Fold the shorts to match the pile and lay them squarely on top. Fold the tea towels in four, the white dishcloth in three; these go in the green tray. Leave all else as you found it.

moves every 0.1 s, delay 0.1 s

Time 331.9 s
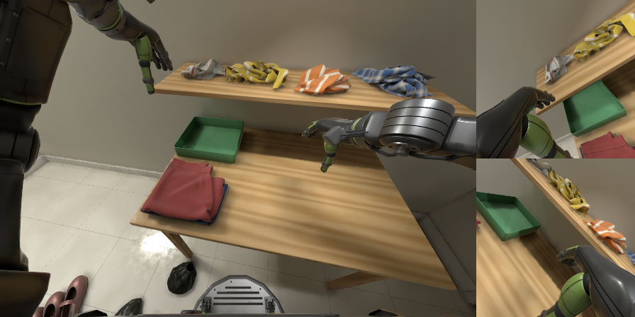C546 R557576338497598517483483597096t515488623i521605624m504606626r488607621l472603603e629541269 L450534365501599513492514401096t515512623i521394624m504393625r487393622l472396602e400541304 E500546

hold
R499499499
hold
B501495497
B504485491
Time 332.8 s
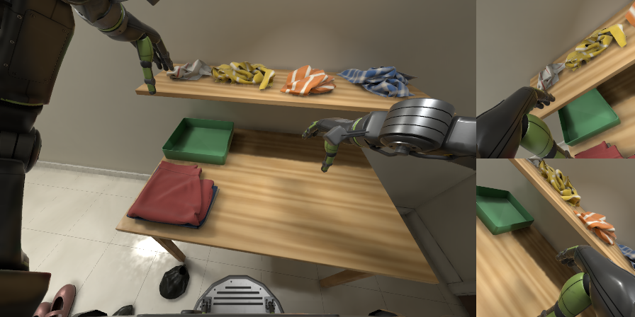C546 R558576338498599517484483597096t515488623i521605624m504606626r488607621l472603603e634541267 L451535365501599514492514401096t515512623i521394624m504393625r487393622l472396602e406541306 E500546

B511448469
B510451471
B509459476
B507469482
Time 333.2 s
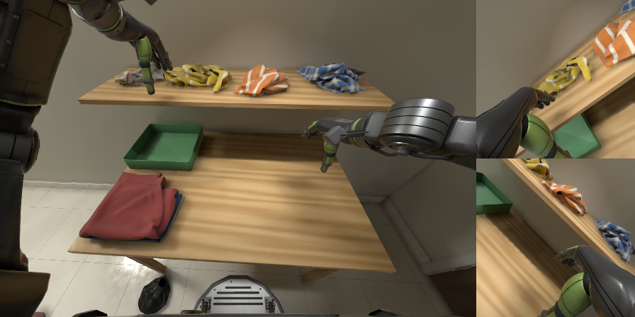C546 R556576337497598517484483597096t515488623i521605624m504606626r488607621l472603603e628541268 L450535365501599514492514401096t515512623i521394624m504393625r487393622l472396602e399541303 E500546

B504482489
hold
hold
hold
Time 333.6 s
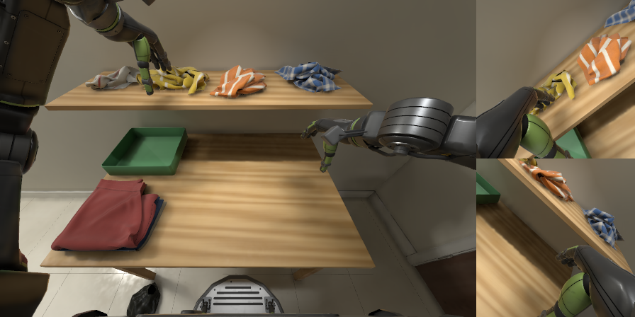C546 R555576337497598517483483597096t515488623i521605624m504606626r488607621l472603603e627540269 L449535365501599514492514401096t515512623i521394624m504393625r487393622l472396602e397542303 E500546

hold
hold
hold
hold
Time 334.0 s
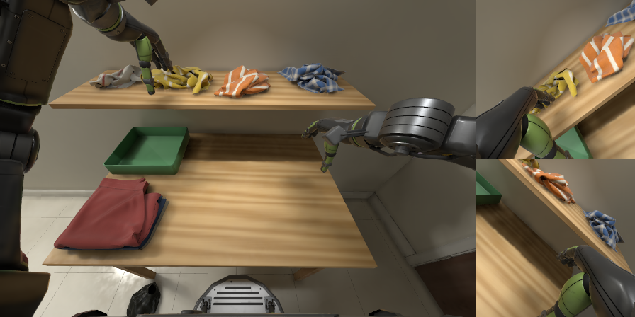C546 R556576338497598517484483597096t515488623i521605624m504606626r488607621l472603603e629541269 L450535365501599514492514401096t515512623i521394624m504393625r487393622l472396602e400541304 E500546

hold
hold
hold
Lm500501500
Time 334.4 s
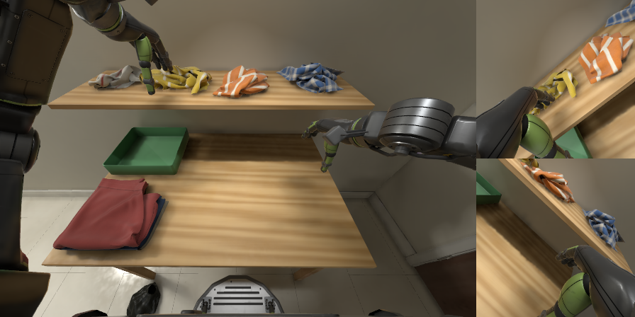C546 R556576338497598517483483597096t515488623i521605624m504606626r488607621l472603603e629541269 L450535365501599514492514401096t515512623i521394624m504393625r487393622l472396602e400541304 E500546

Li498500500m500515500r500508501l500501501
Li496500500m500547485r500538496l501520507
Li495501500m501556465r502563470l505552498
Lm502542453r503554450l507563472
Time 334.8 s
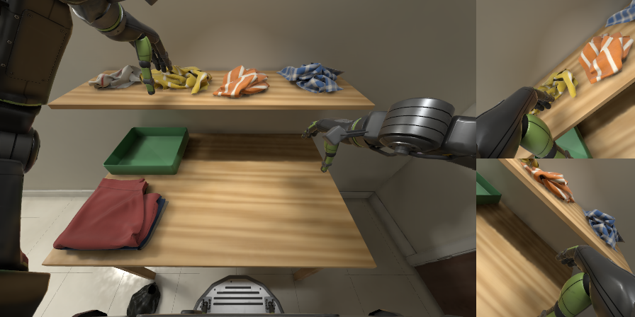C546 R556576338497598517484483597096t515488623i521605624m504606626r488607621l472603603e629541269 L450535365501599514492514401093t515512623i519394624m504414624r487407623l472401605e400541304 E500546

Lm502518464r502526454l505541454
Li499500500r501505476l502514462
Ll500499481
Lr500500498l501500496
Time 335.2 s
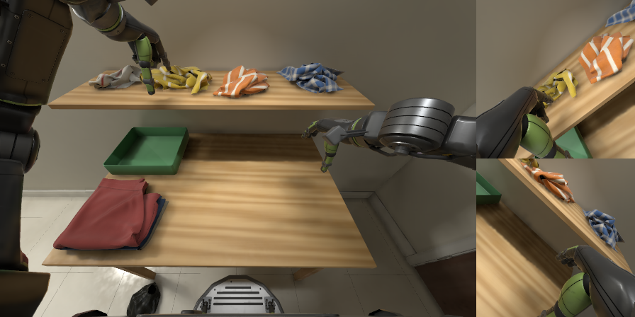C546 R556576338497598517483483597096t515488623i521605624m504606626r488607621l472603603e629541269 L450535365501599514492514401071t515512623i515395624m506456575r490460571l478461564e400541304 E500546

Lr500499496l500500497
hold
Lr500500498
Lr500500499
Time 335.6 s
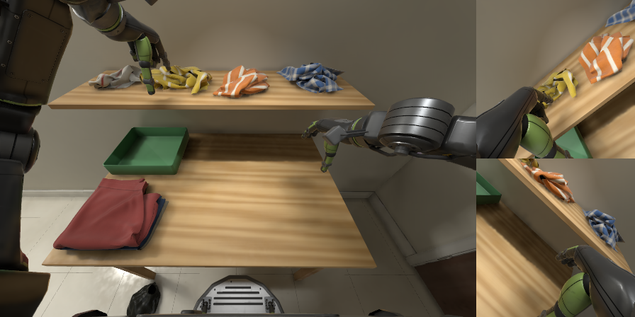C546 R556576338497598517483483597096t515488623i521605624m504606626r488607621l472603603e629541269 L450535365501599514492514401071t515512623i515395624m506456575r490460567l478461560e400541304 E500546

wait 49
L504500506499501500500t501487501i500507501
L508502514497501500500t501484501i500511501
L510504517496502501500t500485501i500513501
L511504518496502501500t500488500i500513500
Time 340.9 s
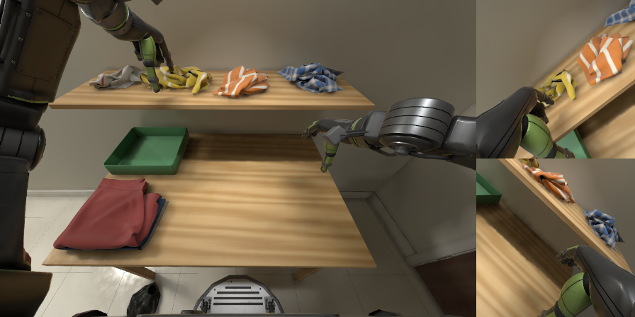C546 R556576338498598517484483597096t515488623i521605624m504606626r488607621l472603603e629541269 L453536369501599511491511401053t516499624i515404625m506456575r490460567l478461560e405540307 E500546

L510505518497502500500t500486500i500513500
L509507519497502500500t500487500i500513500
L508509519496502500500t499500500
L508510520496502500500t500493499i500509500m500500498r500500499l501500499
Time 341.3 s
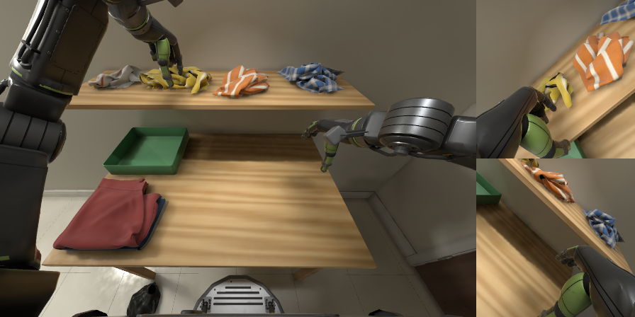C546 R556576337497598517483483597096t515488623i521605624m504606626r488607621l472603603e629541269 L457539378500600504488504401031t515484624i515420625m506456575r490460567l478461560e412539311 E500546

L507511521497502500500t500498500i500504500m500500499l501500500
L506513521t500497500i500503500
L505514520500500500500t500497500i500505500
L503516518t501485497i502517497m500500498r500500498l500499498
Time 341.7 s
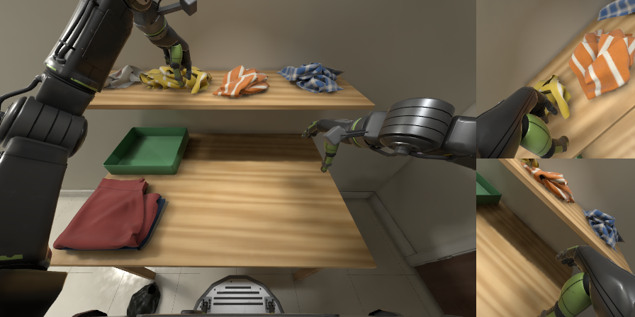C546 R556576337497598517484483597096t515488623i521605624m504606626r488607621l472603603e629541268 L460545387500600500485500401026t515482624i515426625m506456574r490460566l479461559e419540314 E500546

L502516511t500494499i500505499m500500501r500500499l500499500
L501517505t500503500i499495500r500500501l500500501
L499516501
L498516499t500506501r500500501
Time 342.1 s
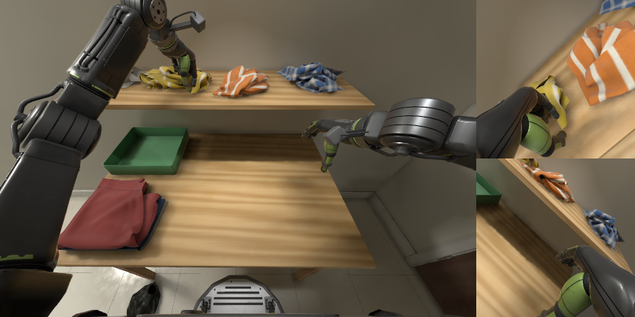C546 R556576337497598517484483597096t515488623i521605624m504606626r488607621l472603603e629541268 L462552392500600500485500401019t515477623i515430625m506457574r490460566l479461559e420544314 E500546

L499510498
Li500498501
hold
hold
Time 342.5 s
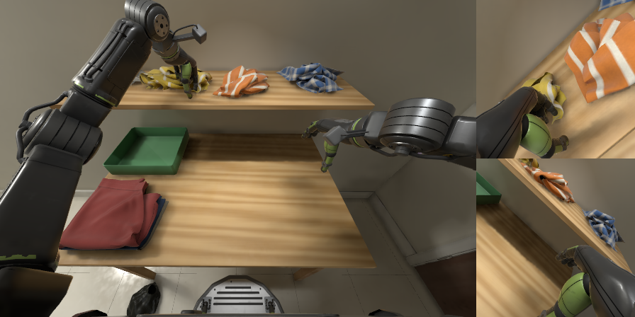C546 R556576338497598517484483597096t515488623i521605624m504606626r488607621l472603603e629541269 L462555392500600501485501401024t515481624i515427625m506456574r490460566l479461560e419546315 E500546

hold
hold
Lt500495500i500504500
L499503500
L499502501t500495500i500505500
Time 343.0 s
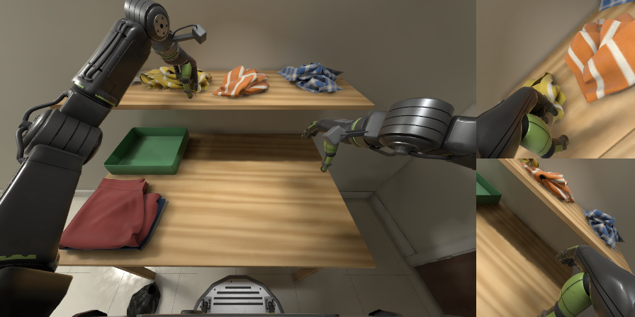C546 R556576338497598517484483597096t515488623i521605624m504606626r488607621l472603603e629541269 L462555393500600501485501401020t515477624i515429625m506457574r490460566l479461560e419545315 E500546

L499502501t500496500i500505500
L499502501t500497500i500504500
L499502501t500497500i500504500
L499501501t499496500i500504500
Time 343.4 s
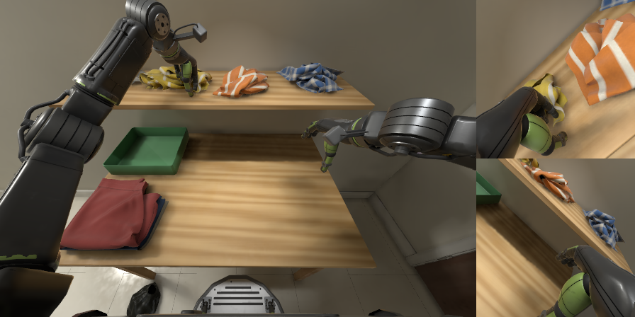C546 R556576338497598517483483597096t515488623i521605624m504606626r488607621l472603603e629541269 L462555394500600501485501401014t515474624i515433625m506457574r490460566l479461560e420545315 E500546

L499501501i500504500
L499501502t500496500i501504500
L499501502t500496500i500504500
L500501501t500496500i500504500
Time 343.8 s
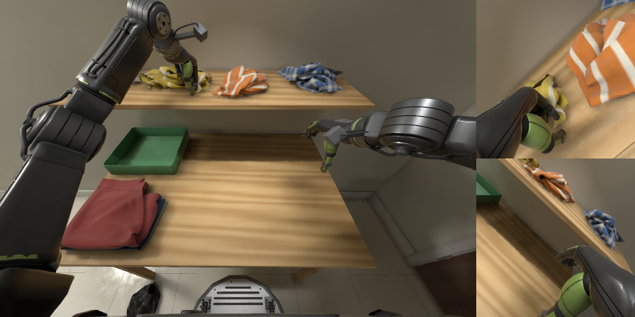C546 R556576338497598517483483597096t515488623i521605624m504606626r488607621l472603603e629541269 L462555395500600500485500401007t515469624i516438625m506457574r490460566l479461560e422544315 E500546

L500501501t500496500i500504500
L499501501t500496500i500504500
L499501501t500496500i500504500
L500501501t500496500i500504500
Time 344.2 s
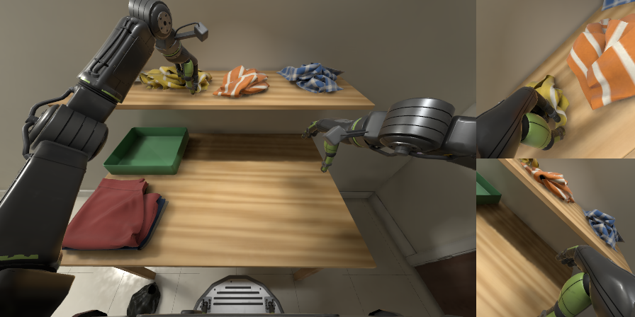C546 R556576337497598517484483597096t515488623i521605624m504606626r488607621l472603603e629541269 L462555396500600500485501401000t515464624i516443625m506456574r490460566l479461560e422544315 E500546

Lt500496500i500504500
Lt500496500i500504500
L499501499t500495500i501504500
Lt500495500i501505500
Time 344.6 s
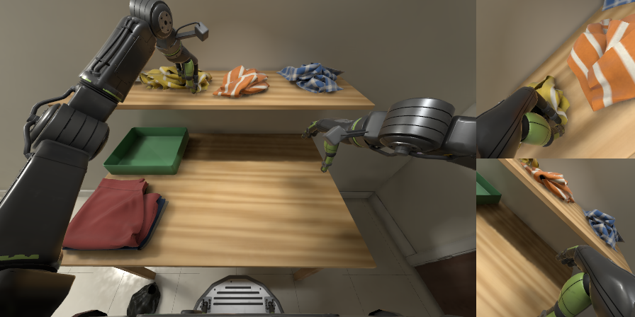C546 R556576337497598517484483597096t515488623i521605624m504606626r488607621l472603603e629541269 L462555396500600500485501401000t515462625i516446626m506456574r490460566l479461560e423543315 E500546

Lt500493499i501505499
Lt500497499i501507498
Lt501483494i502515495m500500499r500500499l500500499
Lt503469487i505528487m500500497r500500497l501500497
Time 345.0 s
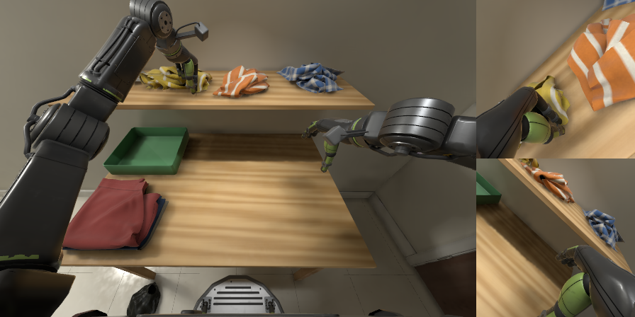C546 R556576338497598517484483597096t515488623i521605624m504606626r488607621l472603603e629541269 L462555397500600500485500401000t515463626i516448626m506456574r490460566l479461560e423543316 E500546

Lt505459478i508537478
R499499499 L499500498m500500497r500500497
Lm500500497r500500497l501500497
Lm500500497
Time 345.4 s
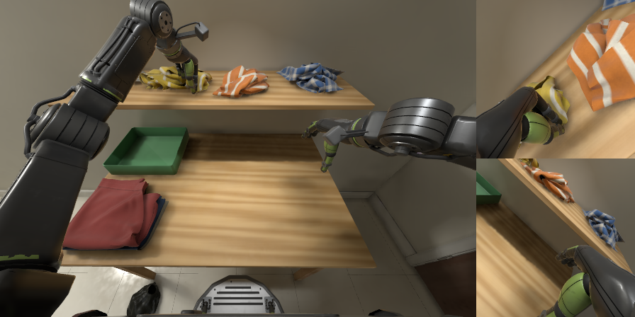C546 R556576338497598517483483597096t515488623i521605624m504606626r488607621l472603603e629541269 L462555396500600500485500401000t515461625i517449626m506456570r490460562l479461556e423543316 E500546

Lt505460479m500500497r500500497
L499496498m500500497r500500497l500500498
L499490498m500500497l500500498
L499483497m500500497r500499497l500499498
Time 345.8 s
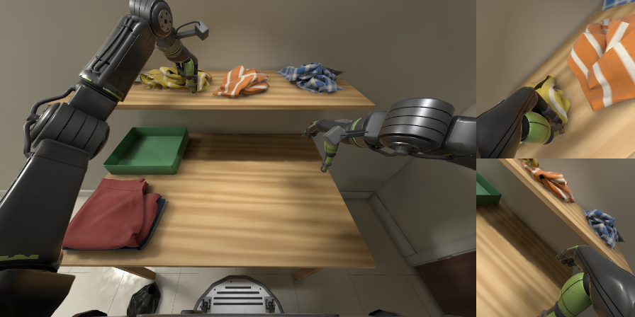C546 R556576337497599517483483597096t515488623i521605624m504606626r488607621l472603603e629541268 L462553396500600500485500401000t515461625i517448626m506456567r490460559l479461553e424542315 E500546

L499480496m500500497
L499479497l500499499
L499480497m500499498r499499499l500499499
L499481497
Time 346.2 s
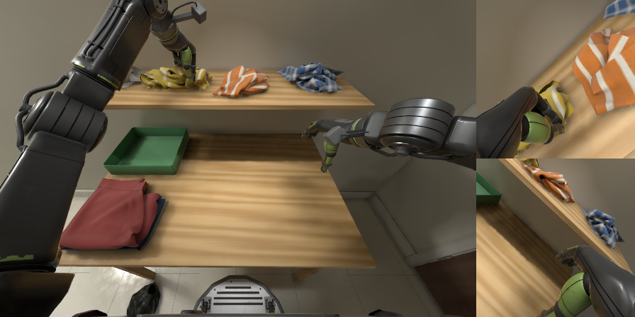C546 R556576337497598517484483597096t515488623i521605624m504606626r488607621l472603603e629541268 L462545395500600500485500401000t515460625i517448626m506456564r490459557l479459552e426537315 E500546

L499483497r500499499l500499499
L499488498r500498499
hold
hold
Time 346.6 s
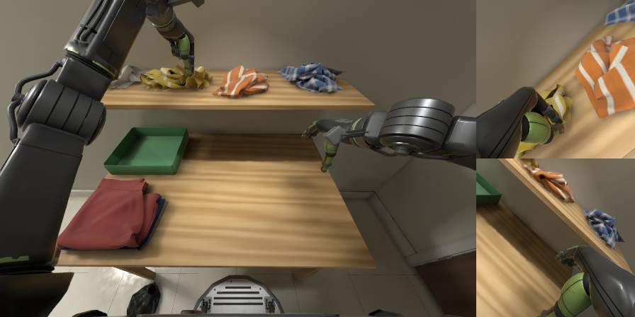C546 R556576337497598517484483597096t515488623i521605624m504606626r488607621l472603603e628541268 L462541395500600500485500401000t515460625i517448626m506455563r490458556l478458551e428534315 E500546

L498498499
hold
hold
hold
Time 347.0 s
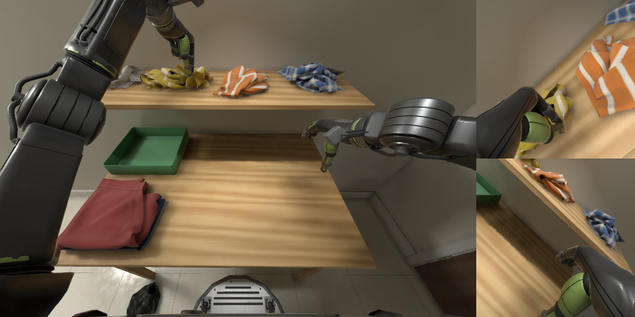C546 R556576337497598517483483597096t515488623i521605624m504606626r488607621l472603603e629541268 L462540395500600500485500401000t515460625i517448626m506455563r490457556l478458551e428533315 E500546

hold
hold
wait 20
Lt505462480
L499497498t504466483i506532482
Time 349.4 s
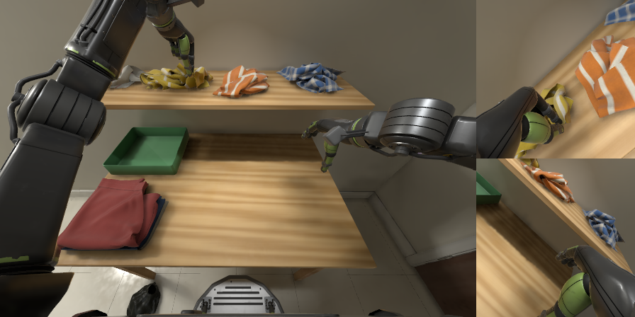C546 R556576337497598517484483597096t515488623i521605624m504606626r488607621l472603603e629541268 L462540395500600500485500401000t515460625i517449626m506455563r490457556l478458551e428533315 E500546

L499495497t504469486i506529485
L499494497t503471487i505527487
L499494497t503473488i505525488
L499493497t503473489i505524489
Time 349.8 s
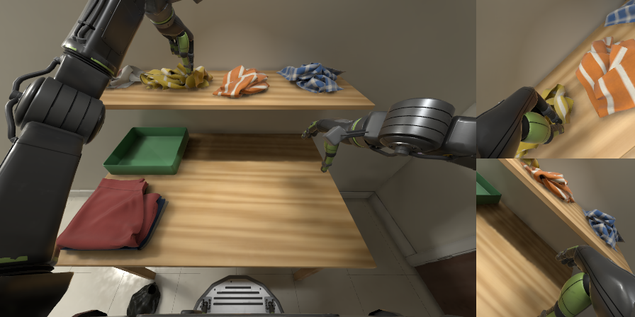C546 R556576337497598517483483597096t515488623i521605624m504606626r488607621l472603603e629541268 L462539394500600500485500401000t515461625i517449626m506455563r490457556l478458551e428532315 E500546

L499493497t503474489
L499493497i504523489
L499493497t503475490i504522490
L499494497
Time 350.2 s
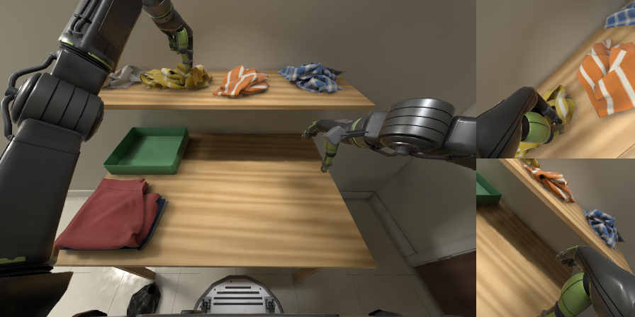C546 R556576337497598517484483597096t515488623i521605624m504606626r488607621l472603603e629541268 L462536394500600500485500401000t515460625i517448626m506455563r490457556l478458551e429530314 E500546

L499494497
L499494497
L499493497
L499493497
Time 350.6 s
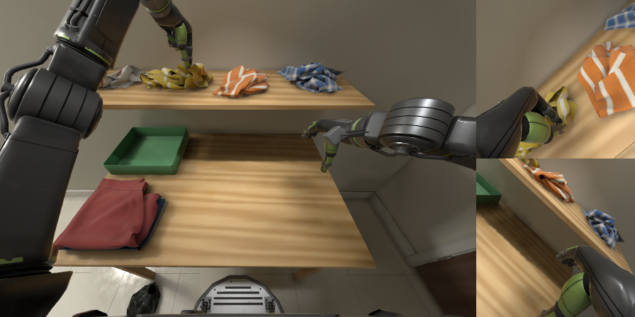C546 R556576337497598517484483597096t515488623i521605624m504606626r488607621l472603603e629541268 L462534393500600500485500401000t515460625i517448626m506455563r490457556l478458551e430529314 E500546

L499493497
L499494497t503476490
L498494497
L498494497
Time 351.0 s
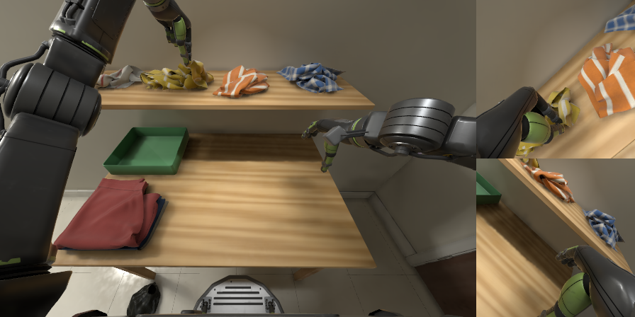C546 R556576337497598517484483597096t515488623i521605624m504606626r488607621l472603603e629541268 L462531392500600500485500401000t515460625i517448626m506455563r490457556l478458551e430527314 E500546

L499494497
L499493497
L499493497
L499494497
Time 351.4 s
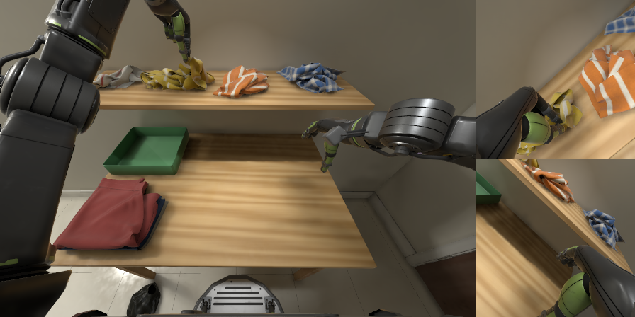C546 R556576337497598517484483597096t515488623i521605624m504606626r488607621l472603603e629541268 L462528392500600500485500401000t515460625i517448626m506455563r490457556l478458551e431525313 E500546

L498494497
L498494497
L499493497
L499493497
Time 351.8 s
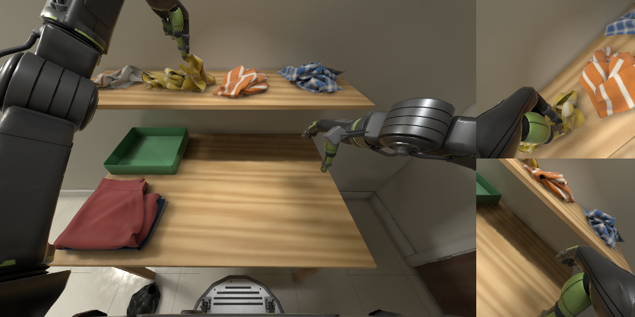C546 R556576337497598517484483597096t515488623i521605624m504606626r488607621l472603603e629541268 L462526391500600500485500401000t515460625i517448626m506455563r490457556l478458551e432524313 E500546

L499494497
L499494497
L499493497
L499493497
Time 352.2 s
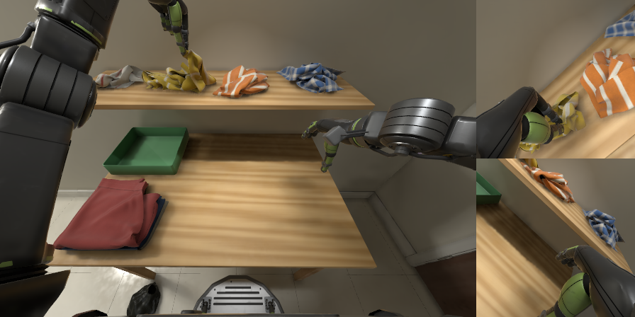C546 R556576337497598517484483597096t515488623i521605624m504606626r488607621l472603603e629541268 L462524390500600500485500401000t515460625i517448626m506455563r490457556l478458551e433522312 E500546

L498494496
L498494496
L498494497
L499494497
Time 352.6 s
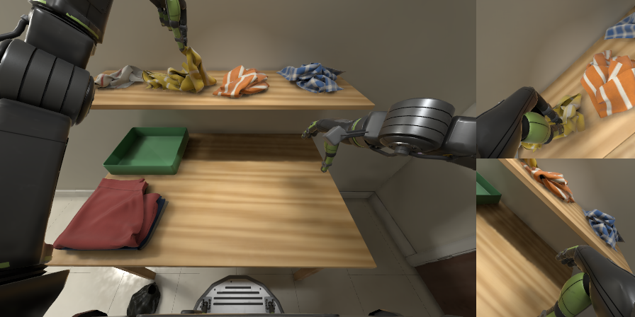C546 R556576337497598517483483597096t515488623i521605624m504606626r488607621l472603603e629541268 L462521390500600500485500401000t515460625i517448626m506455563r490457556l478458551e434520312 E500546

L499493497
L499493497
L499493497
L499494497
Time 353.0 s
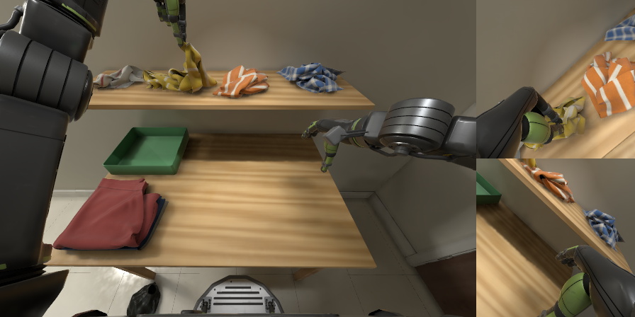C546 R556576337497598517484483597096t515488623i521605624m504606626r488607621l472603603e629541268 L462519389500600500485500401000t514460625i517448626m506455563r490457556l478458551e435518311 E500546

L499496497
hold
hold
hold
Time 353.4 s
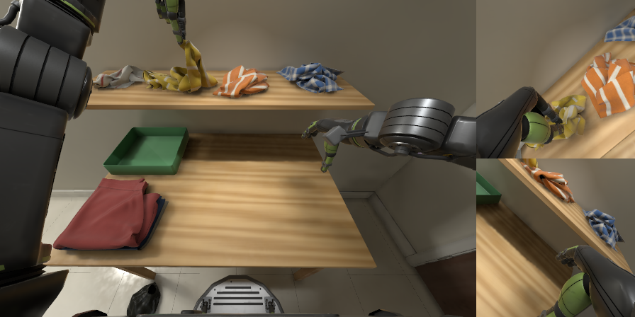C546 R556576337497598517484483597096t515488623i521605624m504606626r488607621l472603603e629541268 L462518389500600500485500401000t514460625i517448626m506455563r490457556l478458551e435517311 E500546

hold
L498499499
L497499498
hold
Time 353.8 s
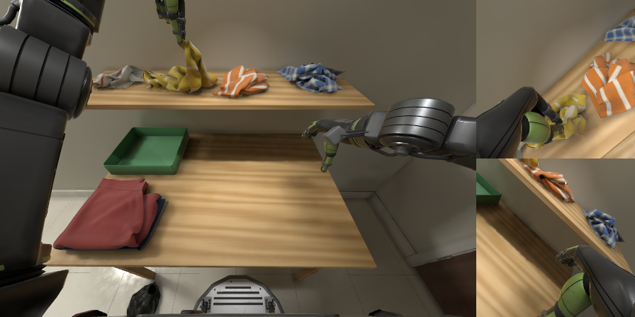C546 R556576337497598517484483597096t515488623i521605624m504606626r488607621l472603603e629541268 L462518389500600500485500401000t514460625i517448626m506455563r490457556l478458551e435517311 E500546

hold
L499499499
hold
hold
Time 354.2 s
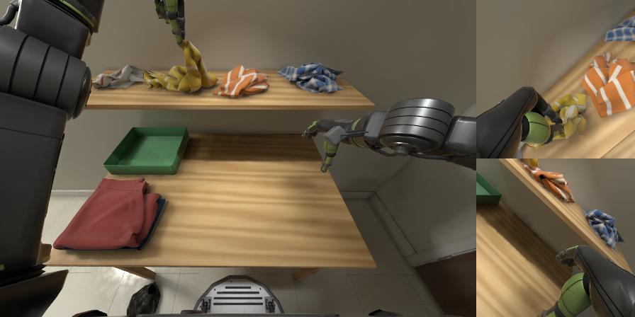C546 R556576337497598517484483597096t515488623i521605624m504606626r488607621l472603603e629541268 L462518389500600500485500401000t514460625i517448626m506455563r490457556l478458551e435517311 E500546

hold
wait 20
L498495496502501500500
L497490494504502499500
L497489493504502499500
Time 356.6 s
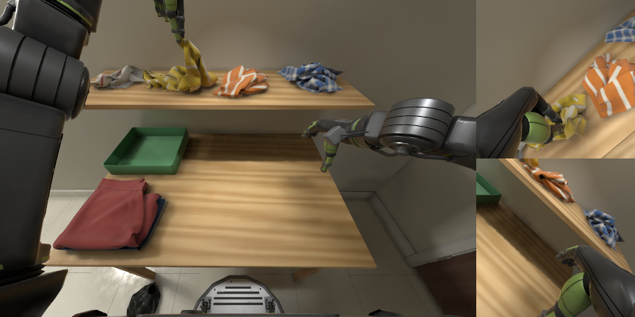C546 R556576337497598517484483597096t515488623i521605624m504606626r488607621l472603603e628541268 L461516388501600503484503401000t514460625i517449626m506455563r490457556l478458551e433518311 E500546

L497489493503501499500
L497489493503502499500
L497489493504502499500
L497489493504502499500
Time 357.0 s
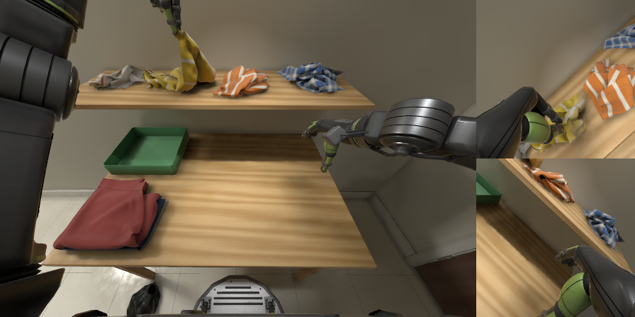C546 R556576337497598517483483597096t515488623i521605624m504606626r488607621l472603603e629541268 L461511386502600508482508402000t514460625i517449626m506455563r490457556l478458551e430518310 E500546

L498489492504502499500
L498489492504502499500
L498489492504502499500
L498488492504502498500
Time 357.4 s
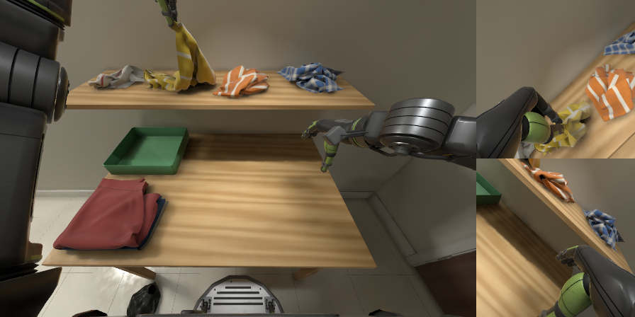C546 R556576337497598517484483597096t515488623i521605624m504606626r488607621l472603603e629541268 L460507383504599514479515403000t514460625i517449626m506455563r490457556l478458551e426518309 E500546

L498489491504502498500
L498489491504502499500
L498489491504503499500
L498488490505503499500e490499496
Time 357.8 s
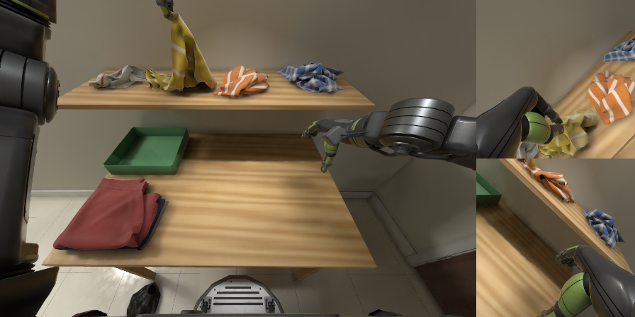C546 R556576337497598517484483597096t515488623i521605624m504606626r488607621l472603603e629541268 L460503380506598519476520405000t514460625i517449626m506455563r490457556l478458551e424519309 E500546

L498488489505502499500
L498488489505502499500
L498488489505503499500
L498489489504503498500
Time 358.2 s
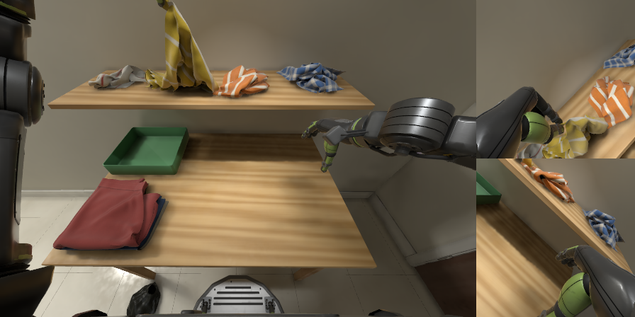C546 R556576338497598517483483597096t515488623i521605624m504606626r488607621l472603603e629541269 L460497376508596528472529408000t514460625i517449626m506455563r490457556l478458551e419519307 E500546

L498489489504504498500
L499488488503505498500
L499487487503505498500
L499487486503505499500
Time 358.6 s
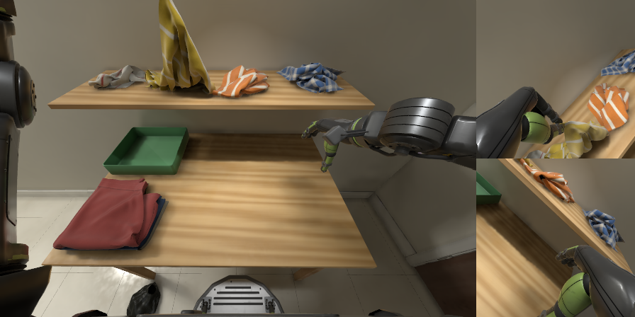C546 R556576338497598517484483597096t515488623i521605624m504606626r488607621l472603603e629541269 L460492372513594532467534412000t514460625i517449626m506455563r490457556l478458551e417519306 E500546

L499487485503506499500
L499487485503506498500
L499488485503506498500
L500488485503506498500
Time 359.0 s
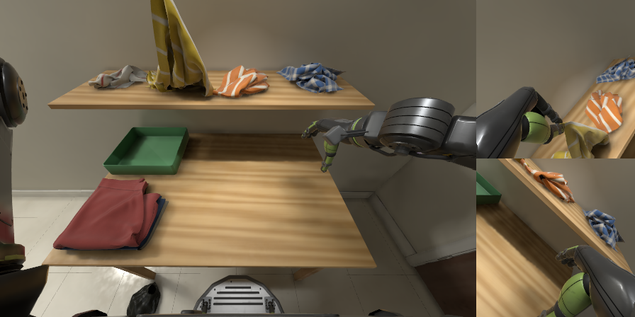C546 R556576338497598517483483597096t515488623i521605624m504606626r488607621l472603603e629541269 L460487367517592535461539416000t514460625i517449626m506455563r490457556l478458551e415518305 E500546

L501488484503505498500
L500489484503505499500
L500489484503506499500
L501490485503506498500
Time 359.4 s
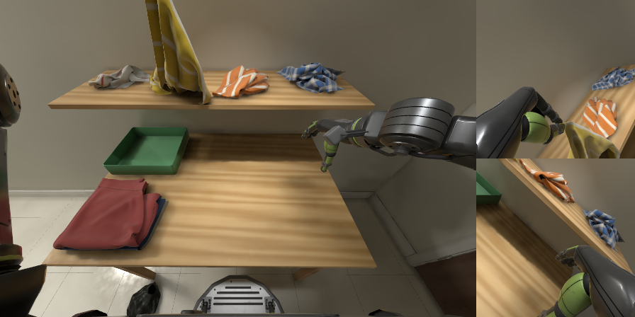C546 R556576338497598517484483597096t515488623i521605624m504606626r488607621l472603603e629541269 L461482360523590538454544423000t514460625i517449626m506455563r490457556l478458551e413517304 E500546

L501492486503506498500
L501493487502505498500
L501494487502505498500
L502495487503506499500
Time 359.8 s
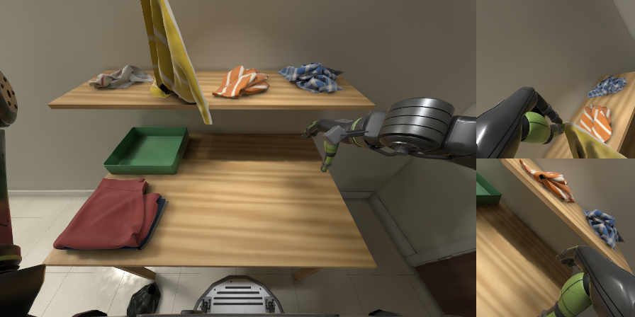C546 R556576338497598517483483597096t515488623i521605624m504606626r488607621l472603603e629541269 L462479354529587539450548429000t514460625i517449626m506455563r490457556l478458551e412518304 E500546

L502496489503506499500
L503496490502506499500
L504497490501505499500
L506497490500505498500
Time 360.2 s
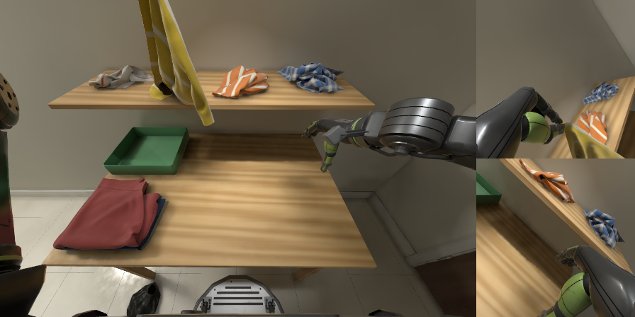C546 R556576338497598517483483597096t515488623i521605624m504606626r488607621l472603603e629541269 L464478350533586539444551435000t514460625i517449626m506455563r490457556l478458551e411519304 E500546

L507497490501506498500
L508497491501506499500
L509497492501505499500
L510498492501505499500
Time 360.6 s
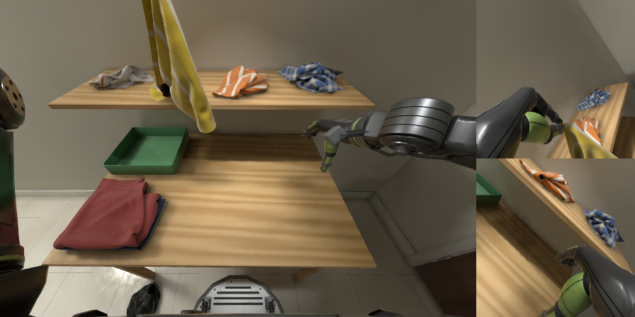C546 R556576338497598517483483597096t515488623i521605624m504606626r488607621l472603603e629541269 L468477347538585537440553440000t514460625i517449626m506455563r490457556l478458551e413520305 E500546

L510498492501505499500
L510498492501505499500
L510498492500505499500
L511498493500504499500
